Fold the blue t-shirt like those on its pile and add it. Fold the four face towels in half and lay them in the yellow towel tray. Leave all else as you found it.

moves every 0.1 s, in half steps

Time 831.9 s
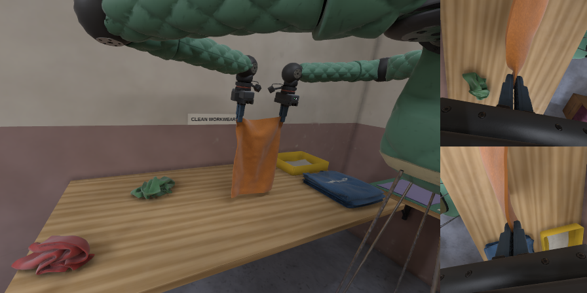C516 R577532486497600508460491591003e703462504 L523532462497600508540509409004e444465362

hold
hold
hold
hold
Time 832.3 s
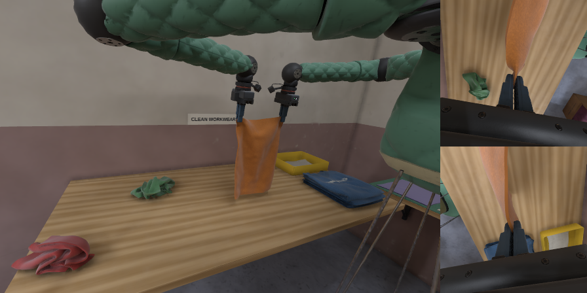C516 R577532486497600508460491591003e703462504 L523532462497600508540509409004e444465362

hold
hold
hold
hold
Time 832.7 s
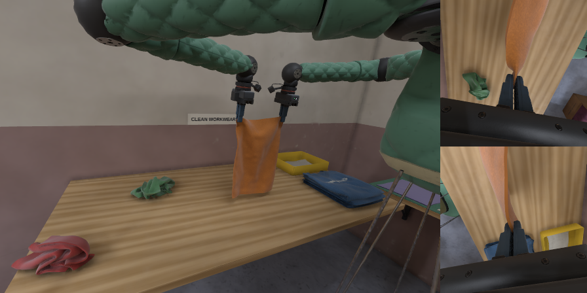C516 R577532486497600508460491591003e703462504 L523532462497600508540509409004e444465362

hold
hold
hold
hold
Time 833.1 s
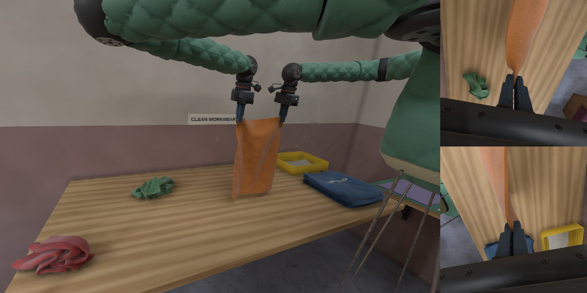C516 R577532486497600508460491591003e703462504 L523532462497600508540509409004e444465362

hold
hold
hold
hold
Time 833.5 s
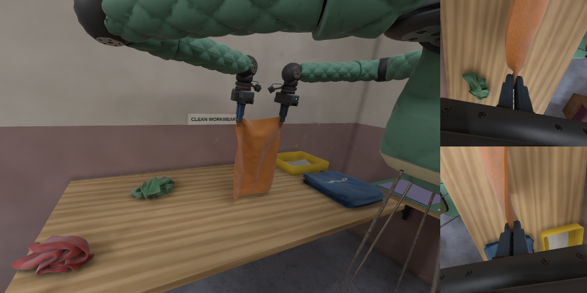C516 R577532486497600508460491591003e703462504 L523532462497600508540509409004e444465362

hold
hold
hold
hold
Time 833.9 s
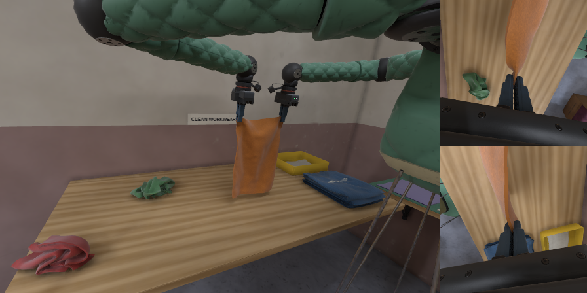C516 R577532486497600508460491591003e703462504 L523532462497600508540509409004e444465362

hold
R505492509 L503492510
R505484522502500501500 L503486522502498501500
R507478536503502502500 L504478537503498502500
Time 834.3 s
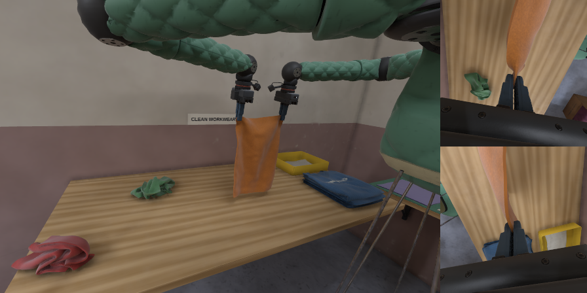C516 R577530489496600509460490591003e704461504 L523530466496600509540509409004e445465363

R507476546503502502500 L506474543504500501500
R509472550505500504500 L506470551506500502500
R507472549506500502500 L506470551e517486547
R507472549 L504472547505500504500
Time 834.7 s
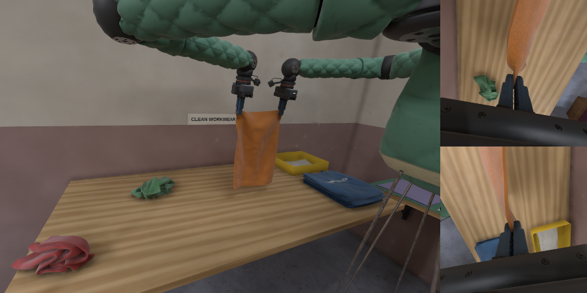C516 R578525501495599512460487591003e707459503 L523525477495599511540513409004e447462371

R507472549504500501500 L504472547506500502500
R507470549506500502500e506488499 L504470547506500502500
R507472546505502504500e503490500 L502472545
R504478537505502504500 L504478537504498501500
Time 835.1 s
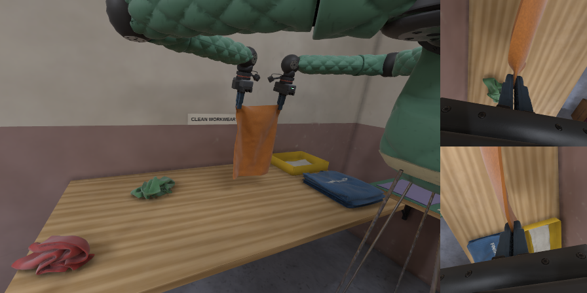C516 R579519512493599515461484591003e710456503 L524519488494599514540516410004e450459378

R504484527 L504484527
R504492511 L504492511502500501500
hold
L500496497502500501500
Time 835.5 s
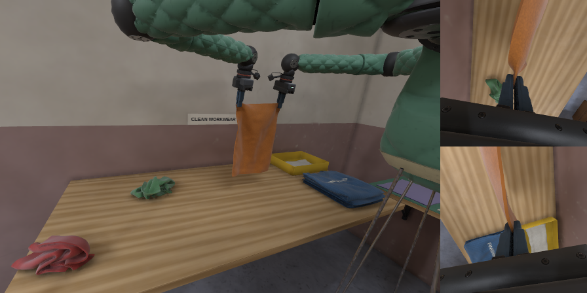C516 R580518515493599515461483591003e710455503 L524518490493599515540517410004e452458381

hold
hold
hold
hold
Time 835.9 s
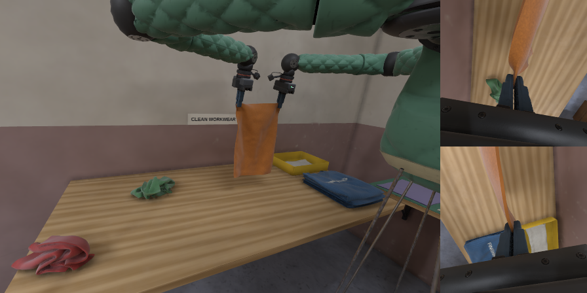C516 R580518514493599516461483591003e710455503 L524518490493599516540517410004e451458380

B500498500
B500492500
B501483500
B501474500
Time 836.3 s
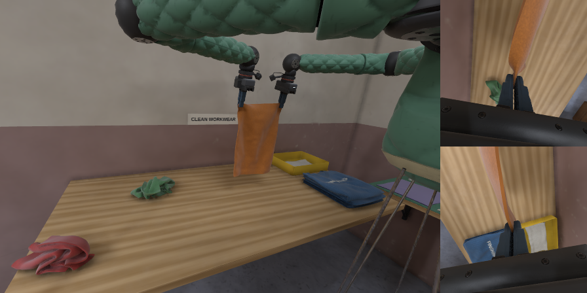C516 R583518516493599516461483590003e714455504 L528518492493599516540517410004e455458383

B501466500
B501459500
B501453500
B502448500
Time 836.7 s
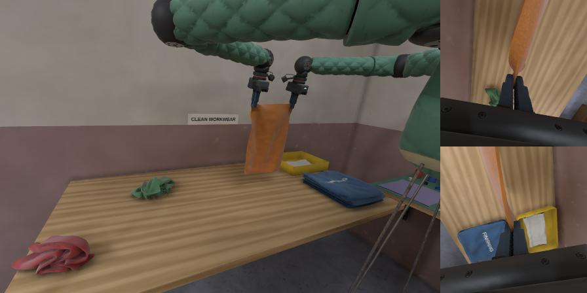C516 R602518525493599515461483591003e731455512 L546518501493599516540517410004e472458391

B502447500
B501443499
B502443500
B502447500
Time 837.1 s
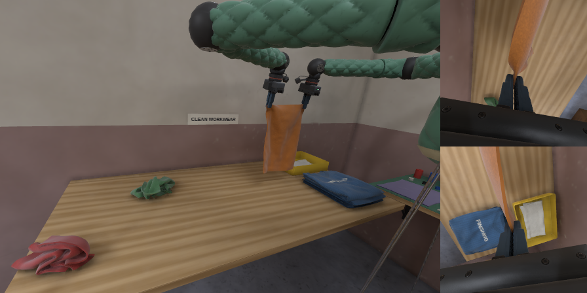C516 R623518535493599516461483591003e751455522 L568518511493599516540517410004e493458400

B501448499
B501452499
B502458500
B501466500
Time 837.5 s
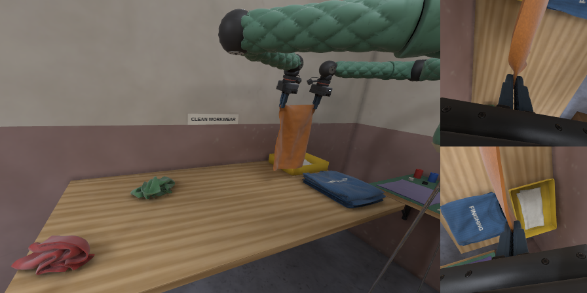C516 R643518544492599515461483591003e770455531 L587518520492599515540517410004e511458409

B501473499
B501482500
B500491500
hold
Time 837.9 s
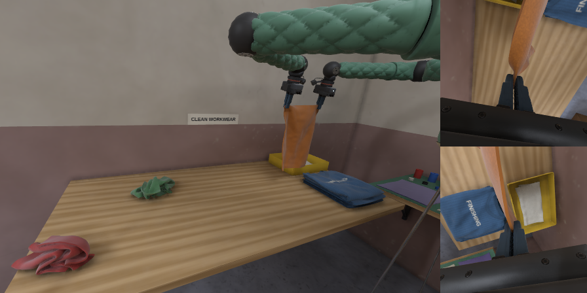C516 R648518547493599515461483591003e778455535 L592518523493599516540517410004e519458412

hold
hold
hold
hold
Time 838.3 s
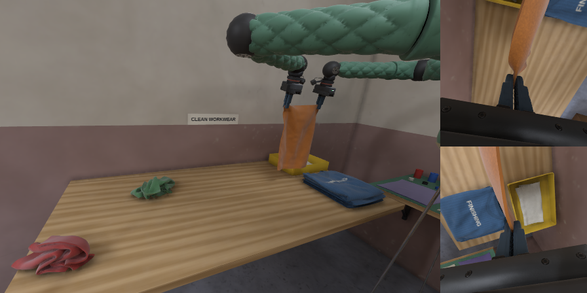C516 R648518547493599516461483591003e779455535 L592518522493599516540517410004e519458413

hold
hold
R509496507 L508496506
R515496517 L515496517
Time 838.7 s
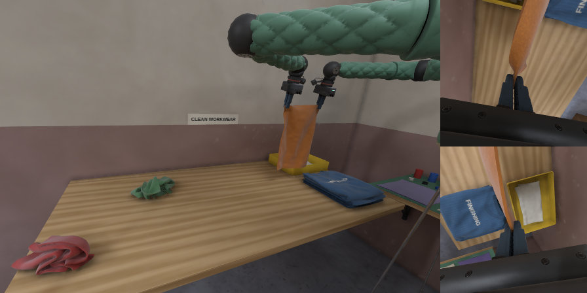C516 R649518548493599516461483591003e779455535 L593518524493599516540517410004e520458414

R522496530 L525496530
R529496541 L532496541
R531496545502500501500 L532496546502500501500
R531496545 L532494546
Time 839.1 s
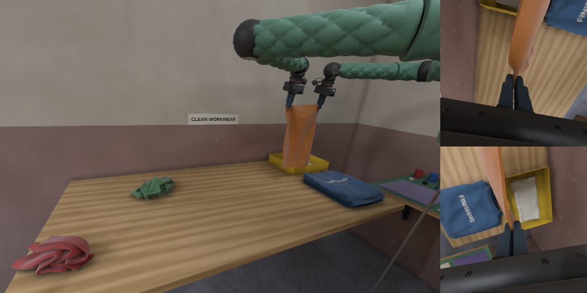C516 R654518558493598516461483591003e784456534 L599518533493599516539517410004e525458423

R529496544 L529494544
R528496542 L526496544
R525494543503500500500 L525496543
R524494544 L525494543503500500500
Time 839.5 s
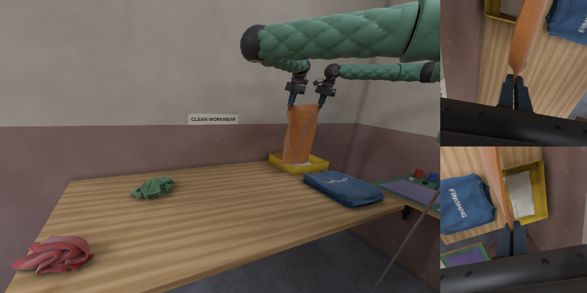C516 R661518568493598516461482590003e789456532 L605517544493598516539517410004e531459433

R522496546 L522494546
R521496545 L522496546
R519496546 L521498545
R518496545 L519496543
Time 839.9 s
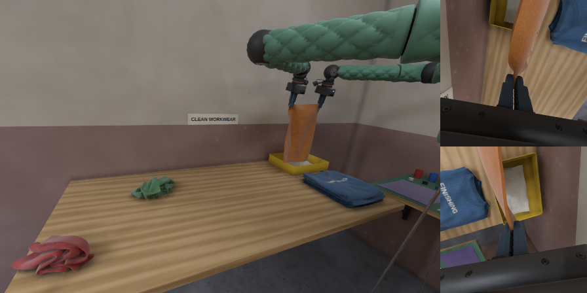C516 R665518579493598516461482590003e791457532 L610518555493598516539518410004e538460441

R519496543 L519496543e541502548
R518496545 L518496545503500502500
R516496544503500500500e481500505 L515494545
R515494545 L515494545
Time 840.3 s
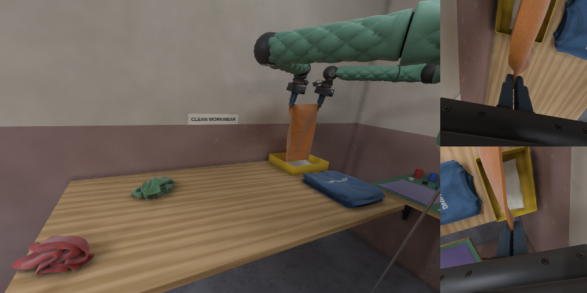C516 R670518590493598517461482590003e792457531 L614517566492598517539518410004e546459450

R514494544502500501500 L514496544
R514496547 L514496547503500500500
R514498550 L515498548e554508548
R513496554503500500500 L515498555e557506550
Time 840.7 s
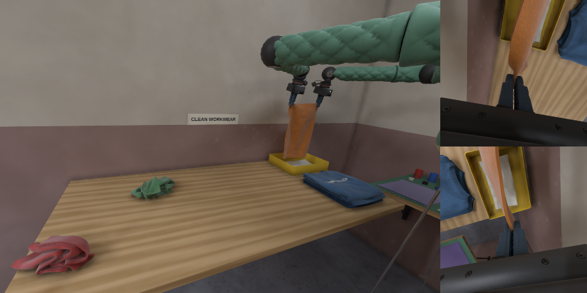C516 R673518601492598517461481590003e791457532 L618517577492598517539519410004e554459457

R514496560504500501500 L514496560e566510552
R514498560 L514498560e569516552
R511496560 L512498558504500501500e571514552
R508500557 L511500557e574514549
